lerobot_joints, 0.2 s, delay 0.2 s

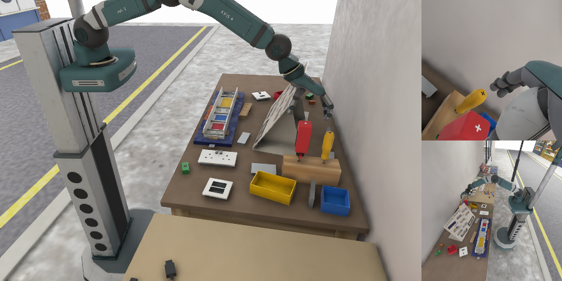R joints 13 61 60 22 0, 793 -157 258, 0 0 -100, 97 -23 0, 96, tips 15 -10 124, 23 103 125, 7 104 125. Torso joints 865. Base. Camera 551 -992 688, -8 84 -54, 100 7 -3
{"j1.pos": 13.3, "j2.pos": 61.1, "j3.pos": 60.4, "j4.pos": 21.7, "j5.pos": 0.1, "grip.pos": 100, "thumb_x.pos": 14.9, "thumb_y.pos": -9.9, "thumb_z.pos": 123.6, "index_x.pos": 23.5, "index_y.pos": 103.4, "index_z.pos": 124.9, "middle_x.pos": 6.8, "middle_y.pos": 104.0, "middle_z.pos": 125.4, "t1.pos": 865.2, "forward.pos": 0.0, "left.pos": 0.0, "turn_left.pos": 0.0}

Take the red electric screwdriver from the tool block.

{"j1.pos": 13.8, "j2.pos": 60.6, "j3.pos": 61.1, "j4.pos": 21.5, "j5.pos": -0.1, "grip.pos": 78, "thumb_x.pos": 15.0, "thumb_y.pos": 4.3, "thumb_z.pos": 124.4, "index_x.pos": 23.4, "index_y.pos": 91.9, "index_z.pos": 125.5, "middle_x.pos": 6.7, "middle_y.pos": 91.9, "middle_z.pos": 124.9, "t1.pos": 865.2, "forward.pos": 0.1, "left.pos": 0.0, "turn_left.pos": 0.0}
